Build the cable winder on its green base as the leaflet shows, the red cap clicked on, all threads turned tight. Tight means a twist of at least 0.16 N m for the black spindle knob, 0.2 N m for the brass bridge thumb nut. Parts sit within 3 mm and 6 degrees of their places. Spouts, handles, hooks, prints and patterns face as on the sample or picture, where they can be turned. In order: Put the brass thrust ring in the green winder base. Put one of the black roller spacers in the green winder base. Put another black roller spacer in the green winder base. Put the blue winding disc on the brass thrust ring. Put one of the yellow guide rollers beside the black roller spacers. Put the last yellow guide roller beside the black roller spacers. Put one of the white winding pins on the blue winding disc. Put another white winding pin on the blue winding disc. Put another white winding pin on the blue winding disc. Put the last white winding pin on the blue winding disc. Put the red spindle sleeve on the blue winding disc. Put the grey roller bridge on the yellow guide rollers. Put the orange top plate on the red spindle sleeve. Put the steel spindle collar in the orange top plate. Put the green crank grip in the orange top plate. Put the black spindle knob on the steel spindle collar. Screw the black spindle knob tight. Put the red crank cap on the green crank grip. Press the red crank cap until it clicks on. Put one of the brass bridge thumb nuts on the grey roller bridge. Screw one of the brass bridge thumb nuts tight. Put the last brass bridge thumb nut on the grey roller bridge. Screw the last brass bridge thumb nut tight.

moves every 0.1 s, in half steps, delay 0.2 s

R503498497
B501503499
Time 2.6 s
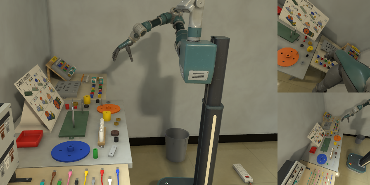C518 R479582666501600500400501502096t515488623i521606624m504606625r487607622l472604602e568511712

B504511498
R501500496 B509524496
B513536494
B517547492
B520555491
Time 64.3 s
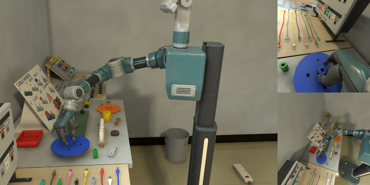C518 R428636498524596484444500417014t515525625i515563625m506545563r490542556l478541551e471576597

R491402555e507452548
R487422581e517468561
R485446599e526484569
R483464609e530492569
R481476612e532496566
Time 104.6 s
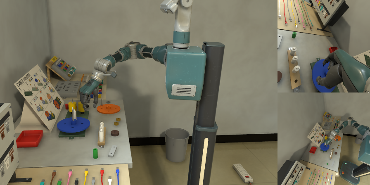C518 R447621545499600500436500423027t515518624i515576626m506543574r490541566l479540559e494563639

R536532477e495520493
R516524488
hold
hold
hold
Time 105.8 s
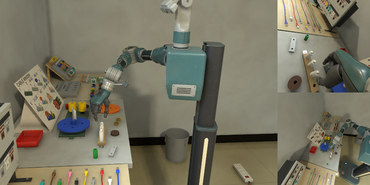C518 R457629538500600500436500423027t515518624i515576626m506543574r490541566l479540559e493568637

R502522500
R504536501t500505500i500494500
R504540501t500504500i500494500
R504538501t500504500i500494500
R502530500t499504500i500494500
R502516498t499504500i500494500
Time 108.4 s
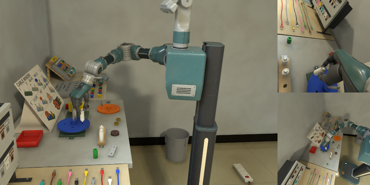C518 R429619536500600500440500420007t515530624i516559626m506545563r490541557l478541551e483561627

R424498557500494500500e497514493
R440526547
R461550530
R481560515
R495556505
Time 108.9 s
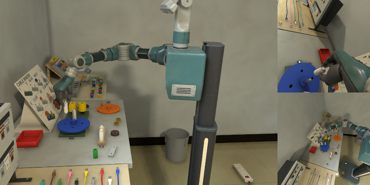C518 R409618549501600500443500418007t515530624i516559626m506545563r490542556l478542551e482564624

R500544500
R502530498
hold
hold
R503498496
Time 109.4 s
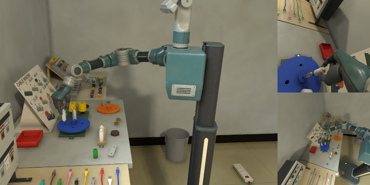C518 R407629551500600500443500418007t515530624i516559626m506545563r490542556l478542551e482569623

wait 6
R504504499
R506512501
R506520501
R502520500
R502516498
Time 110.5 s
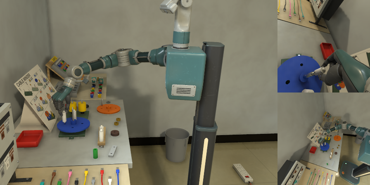C518 R407631551500600500443500418007t515530624i516559626m506545563r490542556l478542551e482571623

R503510496
R503504496
hold
hold
R502500498t501506499i501493498
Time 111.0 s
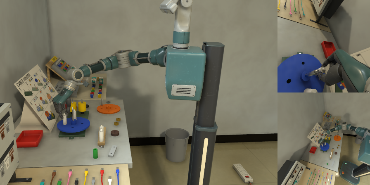C518 R407634551500600500443500418007t515530624i516559626m506545563r490542556l478542551e482572623

Rt500499500i500499500
Ri500501500
Rt500499500i500502500
Rt500499500i500502500
Rt500498500i499503500
Rt500492500i499510500m500499504r500500503l500499503
Rt500488500i499514500r500499504
Rt500491500i500512499m500499508r501497505l501498506
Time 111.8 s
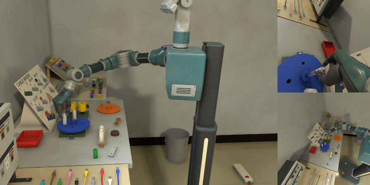C518 R407634551500600500443500418012t514526624i515563626m506545563r490542556l478542551e482572623

Rt500497500i500506499m500500505r500499506
Rm500500506l500500503
Rm500500504r500501503l500500502
Rr500500502l500500502
hold
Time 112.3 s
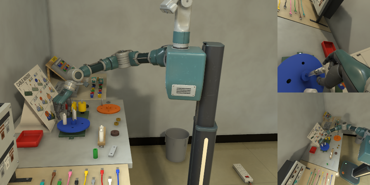C518 R408634551500600500443500418027t514518625i515576625m506544572r490540564l478540557e482572623

R502492498r500500501e496494497
R502482498e496486499
R502460498
R503436496
R511414492
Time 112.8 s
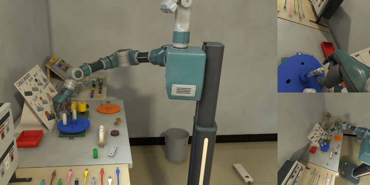C518 R408631551500600500443500418027t514518625i515576625m506544574r490540566l479540559e482569624

R528408486
R554424476500502500500e514456524
R577458463500504500500e516466525
R594496456500506498500e517480523
R598520453500506498500e514496516
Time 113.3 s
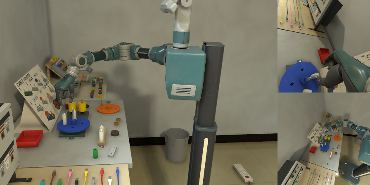C518 R417613547500600500442500418027t514518625i515576625m506544574r490540566l479540559e484559628

R596528454
R596534452500504500500
R598536454500506500500
R598534454
R594532456500504500500e494522489
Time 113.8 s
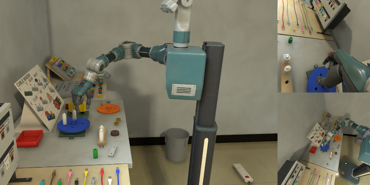C518 R441620536500600500438500421027t514518625i515576625m506544574r490540566l479540559e487561631

R585532459500504498500
R563532469500504498500
R537528481
R515522492
hold
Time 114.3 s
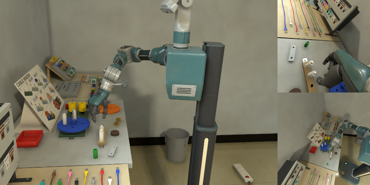C518 R458627528500600500436500423027t514518625i515576625m506544574r490540566l479540559e485567628

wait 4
R500500498
hold
hold
hold
R502512500t500506500i500495500
R502524500
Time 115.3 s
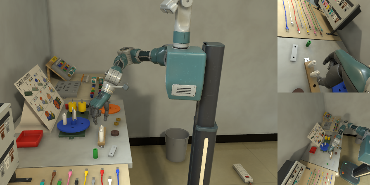C518 R459629528500600500436500423027t514518625i515576625m506544574r490540566l479540559e485568628

R504536503
R504542503t500505500i500496500
R502538500t500504500i500496500
R502530500t500505500i500496500
R502516498t500505500i500496500
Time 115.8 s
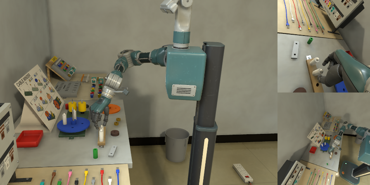C518 R459637529500600500436500423016t515526625i515570625m506544574r490540566l479540559e486574628

Rt500505500i500496500
Rt500505500i500496500
Rt500505500i500495500
Rt500505500i500495500
Rt500503499i500497499
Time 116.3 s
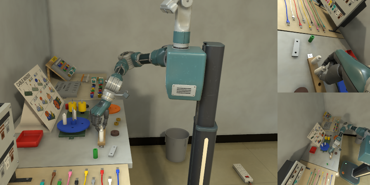C518 R459639529500600500436500423007t515532625i515564626m507544574r490540566l479540559e487575628

Rt501508497i501493498m500500499r500500499l500500499
Rt502513495i502489496m500500497r500500497l501500497
Ri502488496
R500492498t501513496i502487496m500500497r500500497
R500478498m500500497r500500497l500500498
R492458501m500500497l500500498e495466503
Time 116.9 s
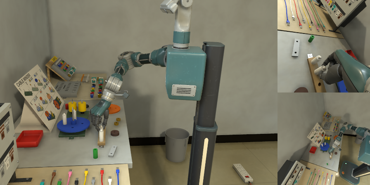C518 R459639529500600500436500423005t515534624i515563625m507544571r490540563l479540556e487575628

R475440506500496502500m500500497r500500497l500500498e495444507
R445440516500492502500m500500497r500500497l500501498e497442508
R415462525500488500500
R394484532500484500500m500500497r500501498l500501498
R387494535500482500500
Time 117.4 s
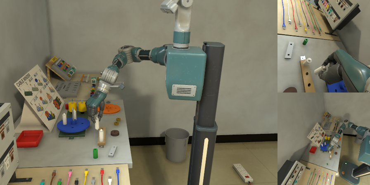C518 R449628532500600500440500420005t515533624i515563625m507544566r490540559l479540553e486564630

R392496534500484500500
R400496531500484500500m500501498r499501499l500501499
R422504522500488502500
R453516513502492502500
R483518505r500501499
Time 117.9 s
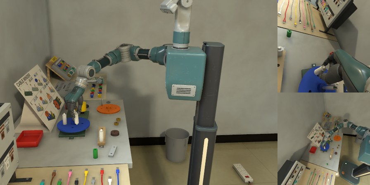C518 R423627540501600500451500413005t515533624i515563625m507545563r490541557l478542551e483564626

R498510500
hold
hold
hold
hold
hold
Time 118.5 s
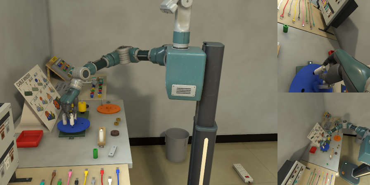C518 R420630541500600500452500412005t515533624i515563625m507545563r490542556l478542551e482566624

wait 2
R504506503494500501500
R505516507489500504500
R505522507e514518514
R504522501496500501500e504510503
R503516496
R503512496
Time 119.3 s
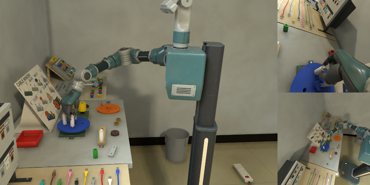C518 R420633542498600495452495412005t515533624i515563625m507545563r490542556l478542551e484568627

R502504498
hold
hold
hold
Rt501506498i501494498
Rt501500500i500499500
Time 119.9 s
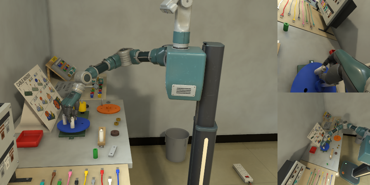C518 R421635542498600495452495412005t515533624i515563625m507545563r490542556l478542551e484569626

Rt500499500i500501500
Rt500498500i500502500
Rt500498500i500502500
Rt500497500i500503500
Rt500490500i500508500m500499504r500500503l501498502
Rt500488500i500510500m500499506r500499504l500499503
Rt500490500i500507500r500497504l501498506
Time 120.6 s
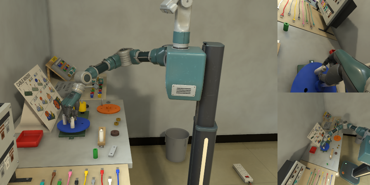C518 R421635542498600495452495412013t515528624i515568625m507545563r490542557l478541551e484569626

Rm499500506r500499505
Rm499500506l500500503
Rr500501503l500500502
Rr500500502l500500502
Rr500500502
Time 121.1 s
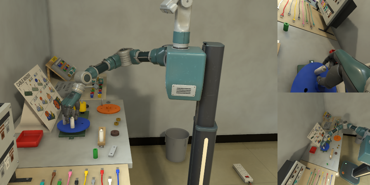C518 R421635542498600495452495412026t515518624i515576625m506544574r490541564l478540558e484569626

R503494496
R503484496r500500501
R512472490502500502500
R531464481505502507500
R556468464508504511500
R579480449514506514500
